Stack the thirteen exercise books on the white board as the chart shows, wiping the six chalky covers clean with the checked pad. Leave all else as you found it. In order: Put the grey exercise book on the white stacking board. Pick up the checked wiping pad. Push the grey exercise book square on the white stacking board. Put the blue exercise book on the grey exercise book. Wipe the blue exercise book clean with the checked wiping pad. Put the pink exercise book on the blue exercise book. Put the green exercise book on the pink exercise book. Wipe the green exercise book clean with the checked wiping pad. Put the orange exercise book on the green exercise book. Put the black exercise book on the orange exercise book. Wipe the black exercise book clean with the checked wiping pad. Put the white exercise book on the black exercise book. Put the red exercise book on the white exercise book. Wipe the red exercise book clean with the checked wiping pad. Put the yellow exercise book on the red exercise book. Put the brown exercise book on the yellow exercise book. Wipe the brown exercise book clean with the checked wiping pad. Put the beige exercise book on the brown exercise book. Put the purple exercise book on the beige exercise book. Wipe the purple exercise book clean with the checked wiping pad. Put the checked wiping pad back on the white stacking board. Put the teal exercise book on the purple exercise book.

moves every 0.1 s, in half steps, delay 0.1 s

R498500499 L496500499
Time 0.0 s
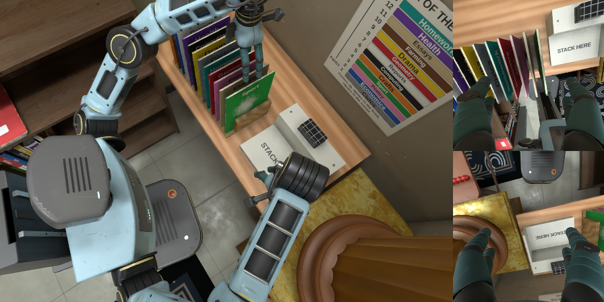C572 R536663274500600500464500593112t519434631i519566631m481566631r481434631e497628210 L517651365500600500536500407112t519566631i519434631m481434631r481566631e450632356

R498496499 L496496499
R498488499e501490503 L498488499e504492499
R498476499e501478503 L498476499e504480499
R498464499e502464501 L499464497e503464499
R497452497e502454501 L496452499e503454499
R497440497e501448503 L496440499e508450494
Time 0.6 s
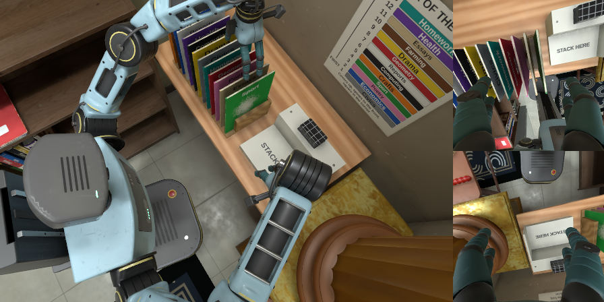C572 R536659274500600500464500593112t519434631i519566631m481566631r481434631e497623211 L517647365500600500536500407112t519566631i519434631m481434631r481566631e450627356

R497432497e500444506 L496432499e511446485
R498434499e500444506 L499436497e510446486
R498440499e501444504 L499440497e506446494
R498440499e503444505 L498440499e506444494
R498440499e503444503 L498440499e506444495
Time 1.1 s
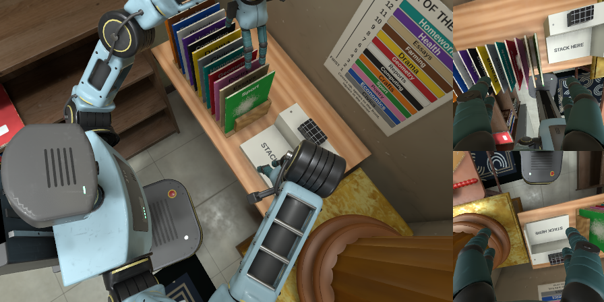C572 R536647274500600500464500593112t519434631i519566631m481566631r481434631e497611211 L517634365500600500536500407112t519566631i519434631m481434631r481566631e451616355

R498440499e503444503 L496440499e504442495
R498444499e501444503 L496444499e502446501
R498444499e501444503 L496444499e503446499
R498446499e501446503 L496446499e503448503
R496444499e501446503 L498444499e504448499
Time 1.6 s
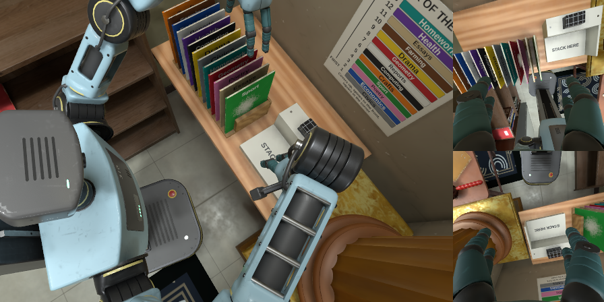C572 R536636274500600500464500593112t519434631i519566631m481566631r481434631e497602211 L517624365500600500536500407112t519566631i519434631m481434631r481566631e451607354

R496444499e501446503 L498444499e504448499
R496444499e501446503 L498442499e504446499
R498442499e501444503 L497442497e505444497
R499444497e501444503 L497444497e503446503
R499442497e501444503 L496442499e504446499
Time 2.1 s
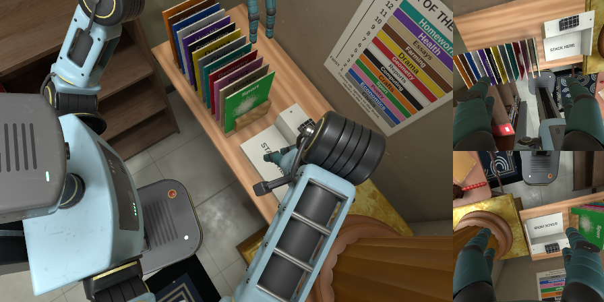C572 R536625274500600500464500593112t519434631i519566631m481566631r481434631e497591211 L517612366500600500536500407112t519566631i519434631m481434631r481566631e451595354

R498442499e501444503 L496444499e504446499
R498442499e503446503 L496444499e504446499
R496446499e504446501 L497446497e503450505
R496454499e504446499 L496454499e496448511
R496464499e503456499 L496464499e496456511
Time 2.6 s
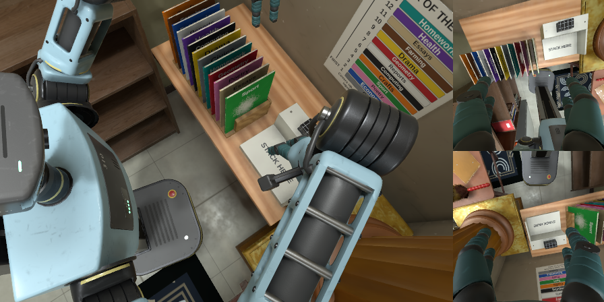C572 R536613274500600500464500593112t519434631i519566631m481566631r481434631e497579211 L517601365500600500536500407112t519566631i519434631m481434631r481566631e451584355

R498476499e503472499 L496478499e498472508
hold
hold
R499498497
hold
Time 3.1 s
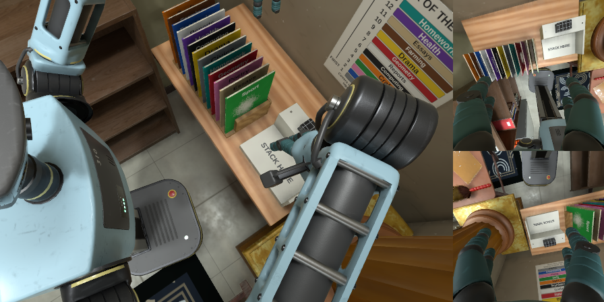C572 R536609274500600500464500593112t519434631i519566631m481566631r481434631e497573210 L517596365500600500536500407112t519566631i519434631m481434631r481566631e450578357

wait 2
B500499501
B499496509
B497490523
B495482538
B493475551
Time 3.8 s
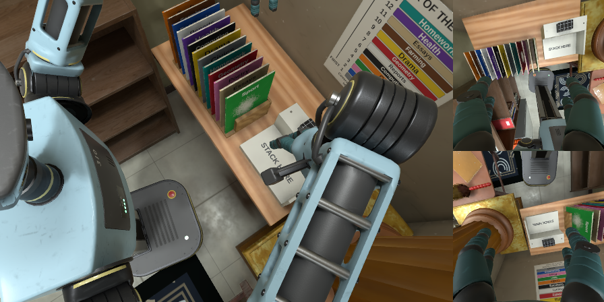C572 R536609276500600500461500592112t519434631i519566631m481566631r481434631e499573211 L515597367500600499539500408112t519566631i519434631m481434631r481566631e448578355

B492470562
B492467570
B492465574
B492464575
B492465573
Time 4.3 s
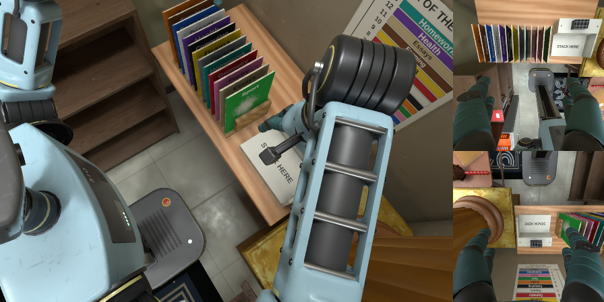C572 R534609288500600499442500581112t519434631i519566631m481566631r481434631e512573214 L492597372500600499558499419112t519566631i519434631m481434631r481566631e429577344

B493470564
B493475554
L498506493 B495481541
L497514510 B497487528
B499495513
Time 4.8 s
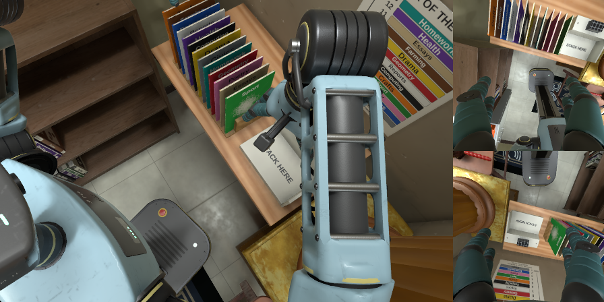C572 R529608294500600501425500566112t519434631i519566631m481566631r481434631e524573217 L470595367500600500575500434112t519566631i519434631m481434631r481566631e413576328

hold
hold
hold
hold
hold
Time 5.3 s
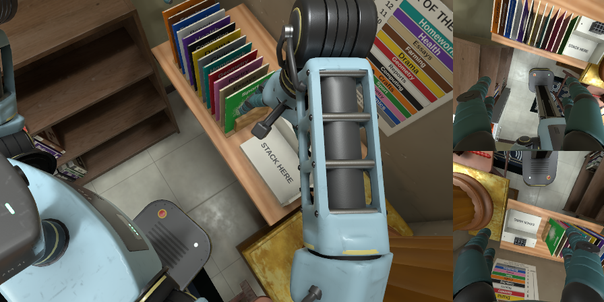C572 R528608297500600500424500565112t519434631i519566631m481566631r481434631e525573218 L467596369500600500576500435112t519566631i519434631m481434631r481566631e411576327

hold
hold
hold
hold
hold
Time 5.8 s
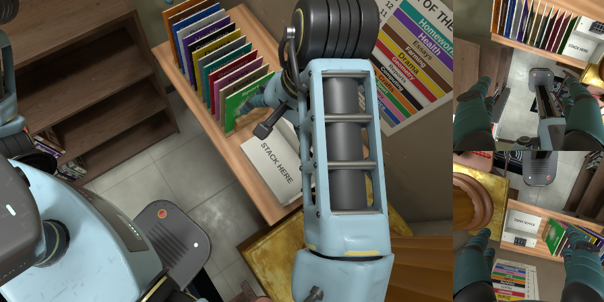C572 R529608298500600500424500565112t519434631i519566631m481566631r481434631e525573218 L468596369500600500576500435112t519566631i519434631m481434631r481566631e411576327

hold
hold
R501506496t500504500i500496500m500496500r500504500 L510506482497496497500t500495500i500505500m500505500r500495500
R503508497t500505500i500495500m500495500r500505500 L522506469494492492500t500488500i500512500m500512500r500488500
R509512499503502499500t500505500 L544510445490486484500t500488500i500512500m500512500r500488500
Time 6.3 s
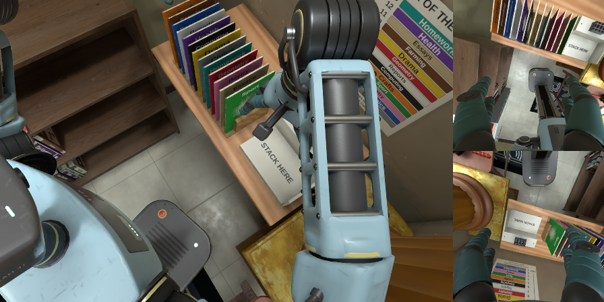C572 R529609297500600500424500565111t519436631i519564631m481564631r481436631e526573218 L469596368501600499577499436110t519563631i519436631m481436631r481564631e411576327

R514516502503502497500t500503501i500496501m500496501r500504501 L565514426484480476500t500489500i500511500m500511500r500489500
R521522506503504497500t500509502i500486503m500486503r500514503 L577522413479474473500t500489500i500511500m500511500r500489500
R526530512504504495500t500502500i500496501m500496501r500504501 L583526408476470470500t500489500i500511500m500511500r500489500
R531536516506504495500t500506501i500491502m500491502r500509502 L580530410472470468500t500489500i500511500m500511500r500489500e482510517
R534540519506506494500t500495499i500506498m500506498r500494498 L575534412471470466500t500489500i500511500m500511500r500489500
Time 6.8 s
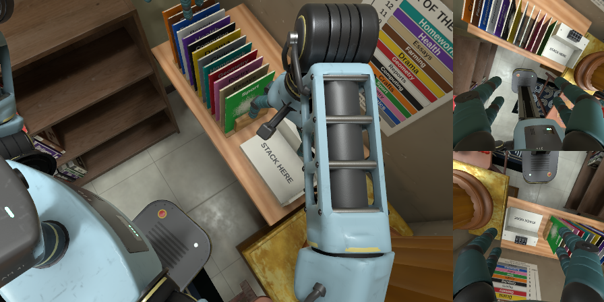C572 R532612300502600501425501566094t519444632i519554633m481554633r481446633e527574220 L483599354517598489584479450074t519544631i519454631m481454631r481546631e408575328

R536544518506506494500t500496499e511522545 L570536417471470466500t500489500i500511500m500511500r500489500
R538546518506506494500e517530547 L563540423471468466500t500488500i500511500m500511500r500489500
R538548518506506494500e519532548 L557542430470468468500t500488500i500512500m500512500r500488500
R540550521506506494500e513526546 L554546435468470469500t500487500i500512500m500512500r500488500
R538550520509506492500e509522547 L547550441468470469500t500487500i500513500m500513500r500487500
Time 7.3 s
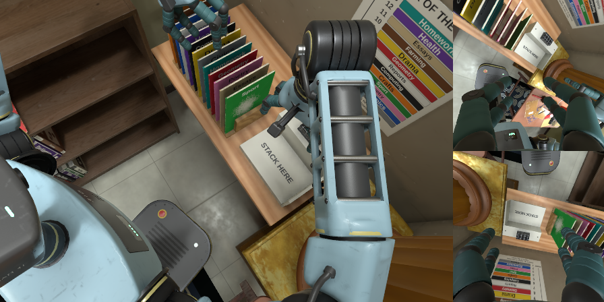C572 R539620304506600505427501569102t519440631i519559632m481559632r481441632e530578221 L495606340540589478585455472045t519529631i519468632m481468632r481532632e402576330

R536550519507506492500 L542554446468470469500t500494500i500513500m500513500r500487500
R535550517506506494500 L534556452468470469500t500494499i500506499m500506499r500494499
R535552517506506494500e511530547 L528558456468470469500i500506499m500506499r500494499
R536552518506506494500e517536547 L524562461467470471500t500496498i500505498m500505498r500495498
R536552518506506494500 L521566467467470471500t500493497i500511496m500511496r500489496
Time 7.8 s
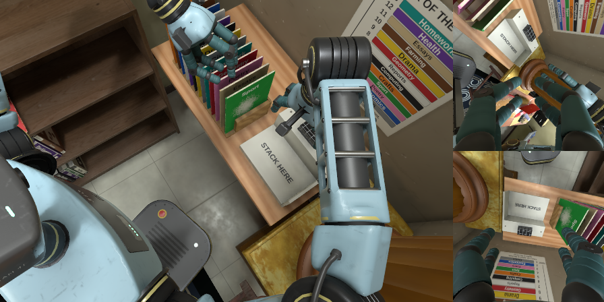C572 R546630309510599508430501572103t519440631i519559631m481559631r481441631e533581224 L504616330562573470576436502018t519516631i519482631m481482631r481518631e394580334

R536552518506506494500 L515568471466470473500t500499500i500503499m500503499r500497499
R535554517506506494500 L511572478466470473500t500495499i500508497m500508497r500492497
R533554516506506494500 L503572482466470473500t500504502i500496502m500496502r500504502
R531554516506504494500 L500574485468470475500t500499500i500503500m500503500r500497500
R531554516506504494500e506536548 L497576491468470475500t500504502i500495503m500495503r500505503
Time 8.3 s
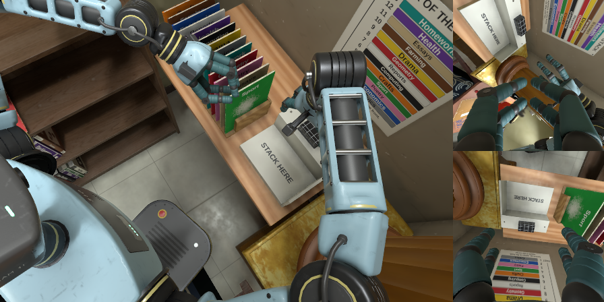C572 R554642315515598512434501575103t519440631i519559631m481559631r481441631e537587228 L508631325582550471557426536007t519512630i519489629m481489629r481511629e388587340

R533554514506504494500e511544547 L494578494467470477500t500502501
R533556514506506495500 L490580499466470475500
R531556514506506495500 L484582504465470477500
R529556515506504495500 L481582509465470477500
R529556515506504494500 L477582514465468477500
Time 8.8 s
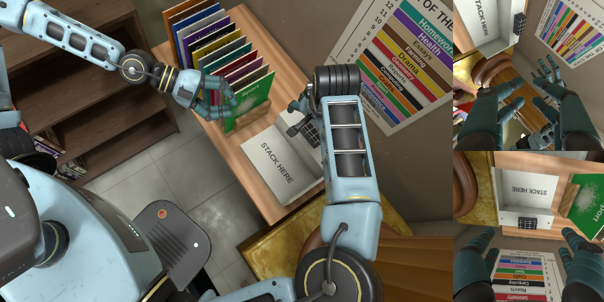C572 R560651319519597514436501577103t519440631i519559631m481559631r481441631e540592230 L507645326593531480537429560012t519514631i519486631m481486631r481514631e386599347

R527556513506504494500 L474584517465468477500
R530558511 L470584522465468479500
R528558511504504495500 L466586527465468479500
R528558511506504495500 L465588533465466479500
R527558513506504495500e499554550 L461590538464466481500
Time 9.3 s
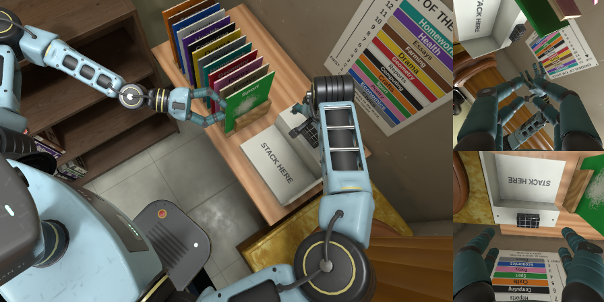C572 R567664323523596517438501578103t519440631i519559631m481559631r481441631e541599235 L501664332599512498509445583013t519515631i519485631m481485631r481515631e377632351

R526558510506504495500e501558552 L459592540466466481500
R526558510504504495500 L457592543466466481500
R526560510504504495500 L456592547465466483500e492550485
R524558510504504495500 L454590553465466483500e500544487
R522556509 L455586559465464483500e505540489
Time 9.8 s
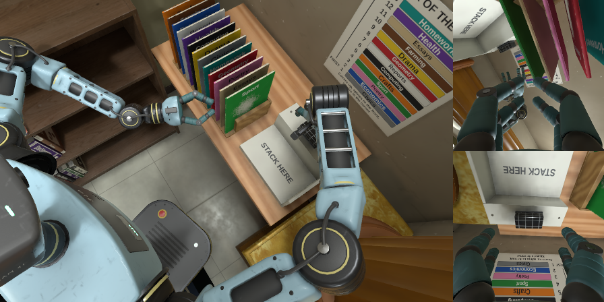C572 R572674326525595519440500580103t519440631i519559631m481559631r481441631e543606238 L493680342598502518484465592013t519515631i519485631m481485631r481515631e373644348

R521550506503502497500 L455584564467464484500e507538490
R518546503 L458580569467462486500
R516540503 L459574571469462486500
R512534502 L463568572471462487500
R508528500 L469560574476470490500
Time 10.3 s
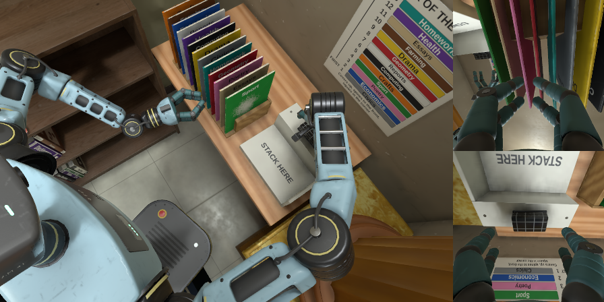C572 R576684329527594519441500581103t519440631i519559631m481559631r481441631e542612243 L484696356591498542458490590013t519515631i519485631m481485631r481515631e374652345

R507522498 L476550572481478492500
R506516495 L484536558
R504510495 L491522541
L497510522
L499504510499498502500
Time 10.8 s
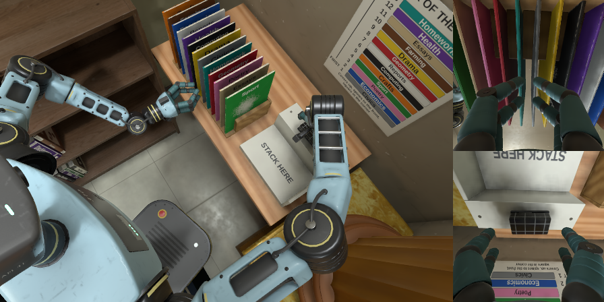C572 R578689330527594520441500581103t519440631i519559631m481559631r481441631e542615245 L479706371584499555445504584013t519515631i519485631m481485631r481515631e376656344

hold
hold
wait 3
R499502491 L502500494
R499502489 L500500492
hold
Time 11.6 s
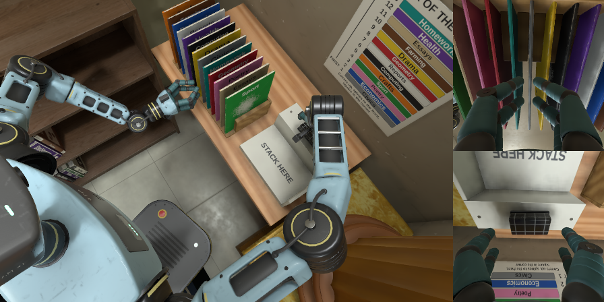C572 R578689331527594520441500581103t519440631i519559631m481559631r481441631e542615245 L479707372583500555445503583013t519515631i519485631m481485631r481515631e376656344

hold
hold
hold
R499512496 L519498508500492500500
R503526497 L534496519500486500500
R504546501 L543496524500486500500e553516506
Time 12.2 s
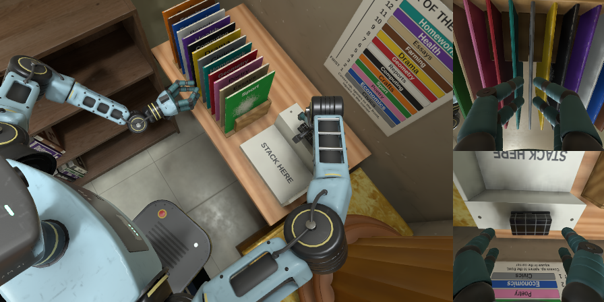C572 R578690330527594520441500581103t519440631i519559631m481559631r481441631e542616245 L480707373582500557443503582013t519515631i519485631m481485631r481515631e378657344

R508560502 L539498523t500495500i500506500m500506500r500494500
R504564501 L529498515502496501500
R501558498 L519500508t500495500r500494500
R497546495 L510498501t500497500i500506500m500506500r500494500
R499536491 Lt500499499i500502499m500503499r500498499
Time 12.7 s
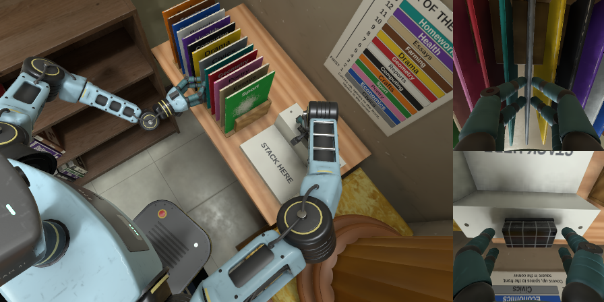C572 R579700332527594520441500581103t519440631i519559631m481559631r481441631e540623249 L486706377579500561439503579004t519511631i519490631m481490632r481510632e383658345

Lt500491496i500514493m500515493r500486493
R499512491 Lt500482491i500525485m500526484r500474484
Lt500477487i500532478m500533477r500467477
Rt500504500i500496500m500496500r500504500 Li500531479m500532478r500468478
hold
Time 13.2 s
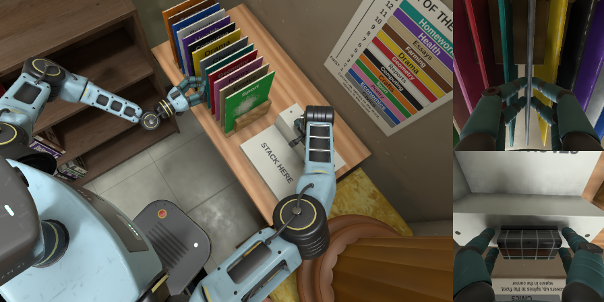C572 R579705332527594520441500581103t519440631i519559631m481559631r481441631e540626250 L487706377579500561439503579000t519509630i519493630m481492631r481508631e384658345

Rt500504500i500496500m500496500r500504500 L501500496t500479488
Rt500504500i500496500m500496500r500504500
Rt500504500i500496500m500496500r500504500
Rt500504500r500504500
Rt500504500i500496500m500496500r500504500
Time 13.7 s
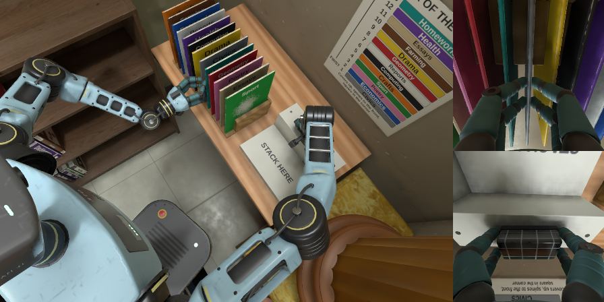C572 R579705332527594520441500581090t519447631i519553631m481553631r481447631e540626250 L487706377579500561439503579000t519509630i519493630m481492631r481508631e384658345

Rt500504500i500496500m500496500r500504500
Rt500504500i500500499r500504500
Ri500494500m500494500r500506500
Rt500513500i500478500m500479500r500521500
Rt500523499i500463497m500464497r500535497
Rt500526498i500460495m500460495r500539495
Ri500462495 L503498497
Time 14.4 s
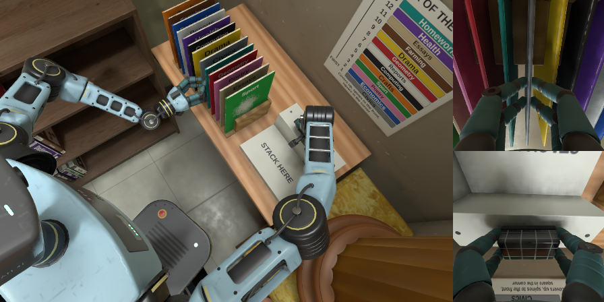C572 R579705332527594520441500581077t519454631i519547631m481547632r481454632e540626250 L487706377579500561439503579000t519509630i519493630m481492631r481508631e384658345

L501498496
L490496491
L477492480
L447488461
L422484442502502501500
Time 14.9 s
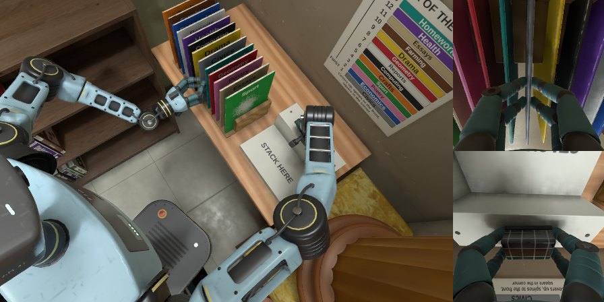C572 R579705332527594520441500581068t519458631i519542632m481542632r481458632e540626250 L485706376579500561439503579000t519508630i519493630m481492631r481508631e382658345

L397484428502504501500
L387486419503506499500e417466485
L380488415503506499500e417462478
L380488413501506498500e422460476
L390490410497508495500
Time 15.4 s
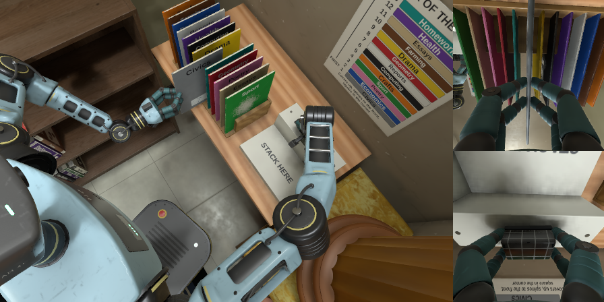C572 R579705332527594520441500581068t519458631i519542632m481542632r481458632e540626250 L464703362581501559441502581000t519508630i519493630m481492631r481508631e366652342

L404490403494508492500
L441492400486508485500
R499498491 L479496397477508480500
R497488491 L519498399468506475500
R495474490 L543500400462506474500
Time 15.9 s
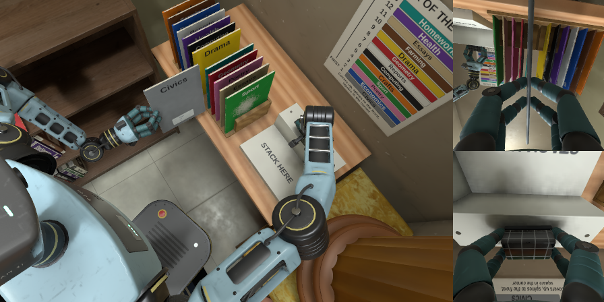C572 R579705332527594520441500581068t519458631i519542632m481542632r481458632e540626250 L450701343584500555446514583000t519508630i519493630m481492631r481508631e355647337

R490448484 L557500403458506472500
R481426473501496498500 L562500402458508472500
R464418453501492498500e518446462 L562500402458508472500e561558500
R447424434500486500500e526444441 L562500402458508472500e564558497
R432436416500484500500 L562498402458506474500e566558491
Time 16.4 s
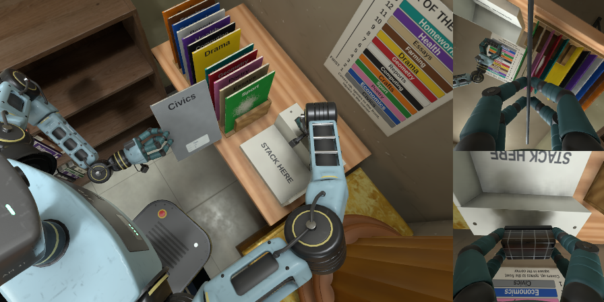C572 R574692327527594521438500579068t519458631i519542632m481542632r481458632e544615240 L462701322586500551456550575000t519508630i519493631m481492631r481508631e368663337

R424446406500480500500 L562500402456506474500
R421452402500480500500e522470417 L563500404455506476500
R424456406499480502500e518484422 L561500404456508474500
R434462417499482502500 L563500404455508476500t500481489
R445470429497486501500 L563500404457508476500
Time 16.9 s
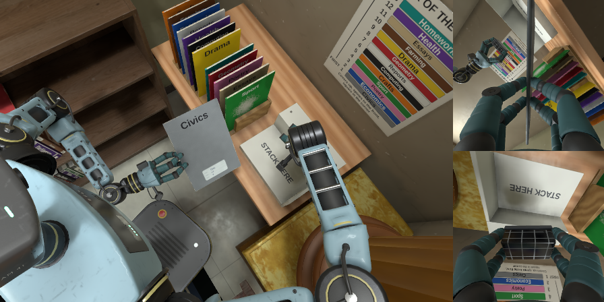C572 R559682310524594525428500570068t519458631i519542632m481542632r481458632e550607219 L475701303588500548470577556000t519508630i519492631m481492631r481508630e382677331

R460478448497490501500 L568500410457506476500e563544459
R471486464497492501500 L575500420457504476500e565540457
R486492479 L590500438455502476500e571532459
L609500460457498476500e575526460
R499500491500500500500 L624500490460494479500e580516466
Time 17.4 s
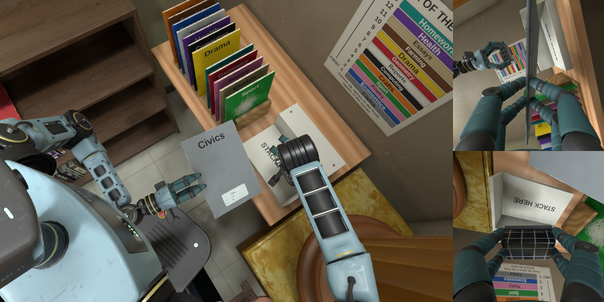C572 R554678303523594526425500566068t519458631i519542632m481542632r481458632e550606212 L489701289589499546484593532000t519508629i519492631m481492631r481507630e393685322

R500502494 L633500516464490481500t500482491i500532478m500533477e582506473
L634500535468488482500e580498479
L627500541471488485500e577492480
L611500540477490487500
L592500535483492488500
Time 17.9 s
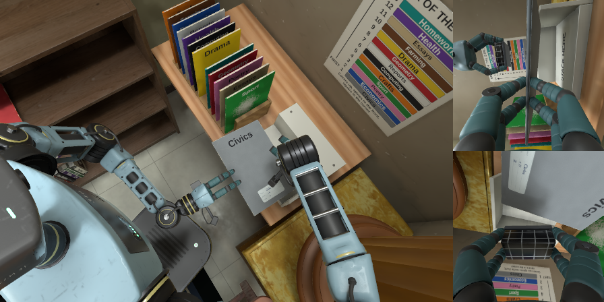C572 R554679303523594526425500566068t519458631i519542632m481542632r481458632e550606212 L515701294585500553495600508000t519508630i519492631m481492631r481507630e411688312

L566500524488494492500
L543500517491496495500
L522502509
hold
hold
